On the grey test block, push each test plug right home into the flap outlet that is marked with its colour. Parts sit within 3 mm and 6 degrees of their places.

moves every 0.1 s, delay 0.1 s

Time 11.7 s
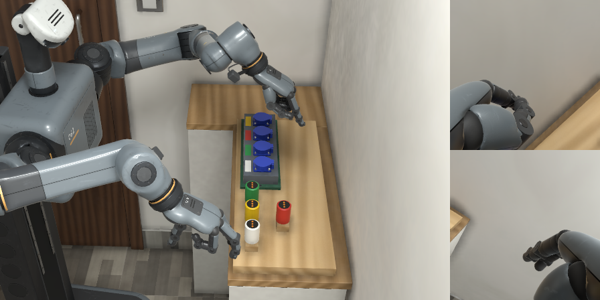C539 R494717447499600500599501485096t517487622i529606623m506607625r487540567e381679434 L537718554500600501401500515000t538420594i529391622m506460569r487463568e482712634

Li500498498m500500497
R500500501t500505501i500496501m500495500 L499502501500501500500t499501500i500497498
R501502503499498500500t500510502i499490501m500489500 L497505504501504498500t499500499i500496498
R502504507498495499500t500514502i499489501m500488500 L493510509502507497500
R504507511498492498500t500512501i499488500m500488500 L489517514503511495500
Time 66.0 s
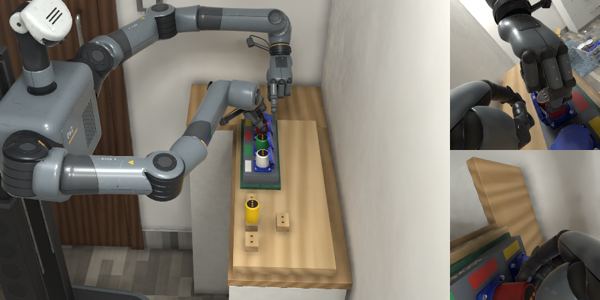C539 R531764606547588511476501597028t516525623i525568624m506569624r486543556e471722503 L544756627503598482495518598000t535423595i529390621m506460564r487462559e457710663

R501518499 L494493512506487496500
L496495509505491496500
L499498506503494498500
R502512500
R502507500e500497501
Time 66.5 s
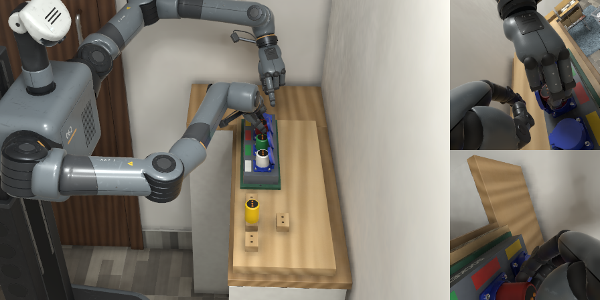C539 R531765606548587511477500597028t516524623i525568624m506569624r486543556e471723503 L540752632512599494477509597000t535423595i529390621m506460564r487462559e446702669

R501502500
R501499500
R501498500
R500499500500500500500
R500499500
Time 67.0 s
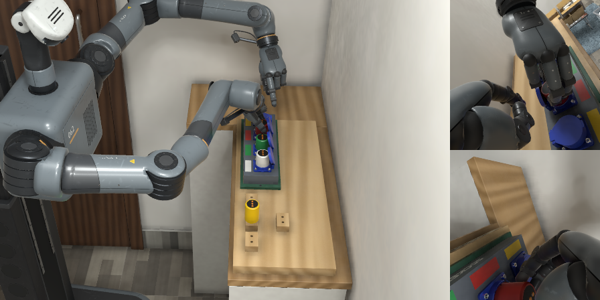C539 R531764606546588510476501597028t517524623i525568624m506569624r486543556e471722503 L541752632512599494476509597000t535423595i529390621m506460564r487462559e445702669

hold
Rt502532488i499485496m500484494
Rt502530489m500485494
Rt501515496i499493498m500493497
Rt501500500i500499500m500499500
Rt500499500i500501500m500501500
Rt500499500i500501500m500501500
Rt500499500i500502500m500502500
Rt500498500i500503500m500503500
Rt499494500i501507500m500506500r500499504
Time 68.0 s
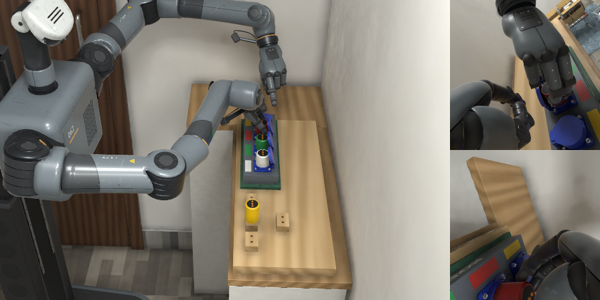C539 R531764606546588510476501597034t518521624i526571625m506572625r486543556e471722503 L541752632512599494476509597000t535423595i529390621m506460564r487462559e445702669

Rt499496500i501505500m500504500r500497506
Ri500502500r500497507
Rr500499506
R498494499t500495500i500505500m500505500
R494486500t500493500i501507500m500507500
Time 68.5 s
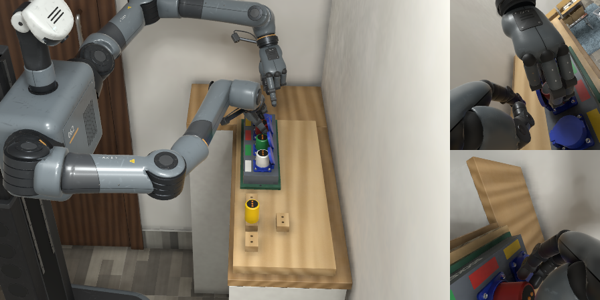C539 R531764606546588510476501597043t517517624i526576625m506576625r487540564e471722503 L541752632512599494476509597000t535423595i529390621m506460564r487462559e445702669

R490478497r500500501
R486474492t500497500r500500501
R487479479500501500500
R490488464500503500500
R493496452500505499500e496501452 L496501501500500498500
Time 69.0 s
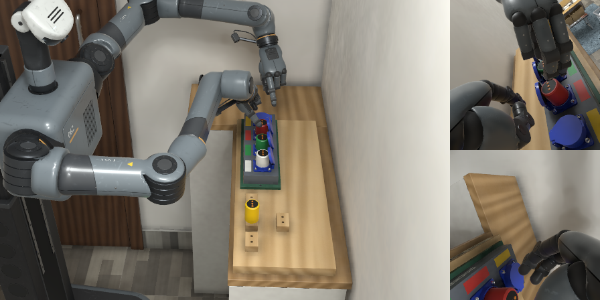C539 R526753600547588510478501597056t517510624i527583625m506583625r487540566e472718496 L541752633512599494476509597000t535423595i529390621m506460564r487462559e445702669

R495500449501506499500e492502450 L491503503501499496500
R496502449501506499500 L482504507501498492500
R496503449500505499500 L474506510500498489500
R496503449500505499500 L470509512500498486500
R496503449500506499500 L469513512500498485500
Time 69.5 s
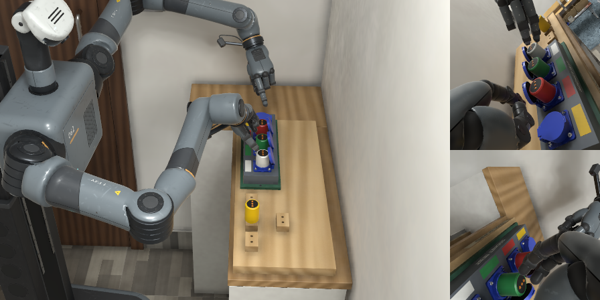C539 R523753573550586506488501599056t517510624i527583625m506583625r487540566e467720470 L533755636526597495475512596000t535423595i529390621m506460564r487462559e434695672

R497503449500506499500 L472518509501498486500
R498503449500506499500 L477524506501498487500e477486497
R498504449500506499500 L484524504500499490500e485499501
R498503449500506499500 L490519503500499493500e489507504
R497506452500505500500 L494512501500499496500e494507503
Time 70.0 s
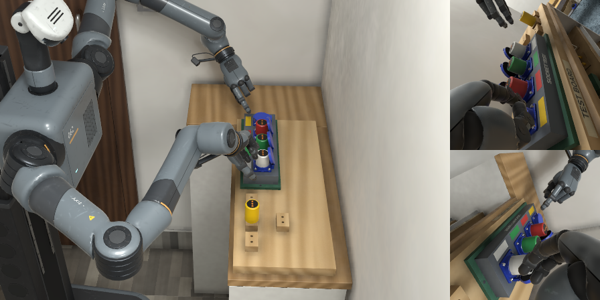C539 R522754545553585501499500600056t517510624i527583625m506583625r487540566e453722448 L522765640548588497475517595000t535423595i529390621m506460564r487462559e419684670

R496510455500503500500 L498504499500500498500
R497512463500502500500 L499502500
R499510474
R499507486
hold
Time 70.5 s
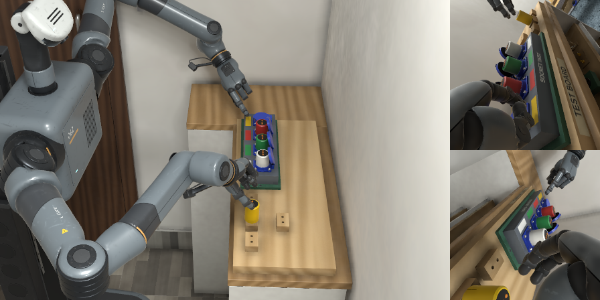C539 R520759525553585499503500600056t517510624i527583625m506583625r487540566e439721435 L521767640550586497475517595000t535423595i529390621m506460564r487462559e417685671

R500501500
hold
hold
R501504500 L501504499
R503511501t500501500i500499500m500499500 L504510499500499500500
R504515501t500507500i499494500m500493500 L506511500
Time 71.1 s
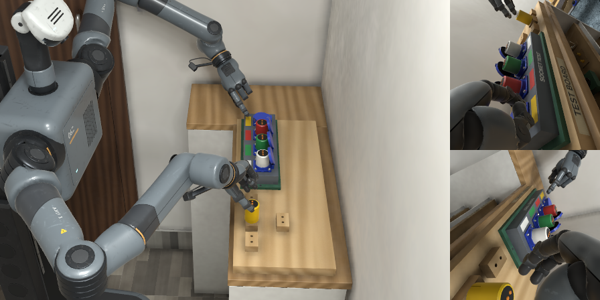C539 R520760525553585498503500600056t517510624i527583625m506583625r487540566e438721435 L521768640550586497475517595000t535423595i529390621m506460564r487462559e418686671

R503516500t500512500i499488500m500488500 L507507500
R501515499t500512500i499488500m500487500e500504501 L507501500
R499514499t500511500i499488500m500487500e500503501 L506498499
R499509500t500510500i500495500m500494500 L504495499
Rt501506498i500497499m500496498 L503494500i500499499
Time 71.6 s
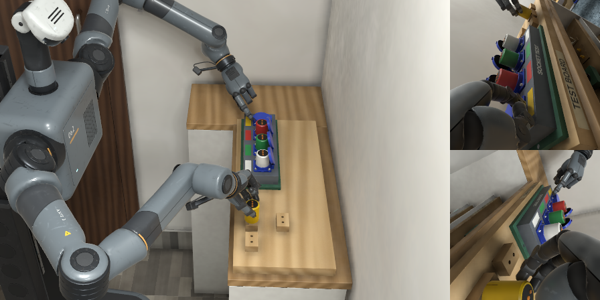C539 R521768525553585498503500600032t516522624i526571625m506569625r487540566e438724436 L525771640550587497474518595000t535423595i529390621m506460564r487462559e422688672

Rt504523493i499490497m500490495r500500498 L504492500500500501500i500498499
Rt506536486i499483494m500483492r500500497 L506491500500501502500i500499499
Rt506539484i498481494m500482492 L508490500500502504500
Rt506539484i498479494m500480492r500500497 L509490499500504506500
Rr500500497 L512490500499506508500
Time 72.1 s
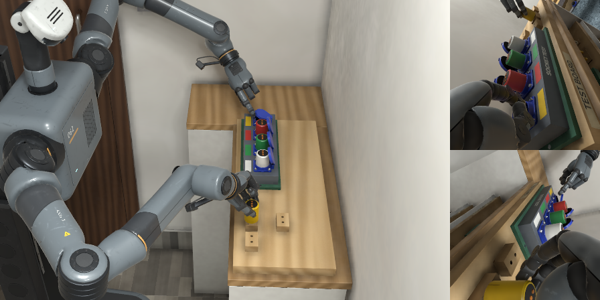C539 R521768525554584499503500600028t515524623i526569624m506568624r487540564e438725436 L527766640547588497476517596000t535423595i530390620m506460564r487462559e422688672

Rt507538484r500500497 L516488500499507510500
R500504499499500501500r500500497 L519489500499508513500
L521491500498509514500
R501500500i498478493r500501497 L522494500497510514500
R500493500 L523496500497510514500
